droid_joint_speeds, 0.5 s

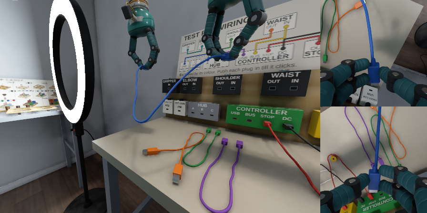R joints 143 45 -84 95 113 -92 29, 463 -2 251, 12 -5 -99, 62 78 4, 10, tips 0 -13 144, 12 15 146, -12 13 146. L joints 131 79 -79 100 110 -95 -35, 510 232 256, 11 -4 -99, -4 100 -5, 10, tips 0 14 145, 12 -14 146, -12 -12 146. Torso joints 389. Base. Head 23 9. Camera 182 36 172, 91 39 -16, 39 -92 0

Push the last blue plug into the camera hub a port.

[-0.14, -0.18, 0.07, -0.49, -0.16, -0.03, -0.88, 1.00, 0.000, 0.000, 0.000, 0.000, 0.000, 0.000, 0.000, 0.000, 0.000, -0.09, -0.43, 0.08, -0.64, -0.07, -0.03, -0.88, 1.00, 0.000, -0.003, -0.002, 0.000, 0.000, 0.000, 0.000, 0.000, 0.000, -0.001, 0.000, 0.000, 0.000, 0.00, 0.00]
